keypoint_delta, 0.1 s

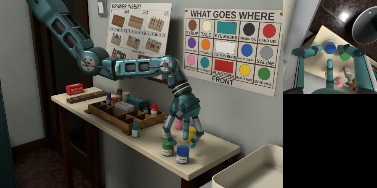R 133 435 863, 0 100 0, -68 0 73, 48, tips 0 -33 152, 28 16 153, -28 16 152. Base. Camera 1335, 0 31 95, 100 1 0

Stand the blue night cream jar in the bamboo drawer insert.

R500520502502501497496500504t500500501i500500500m500500500 B500500500
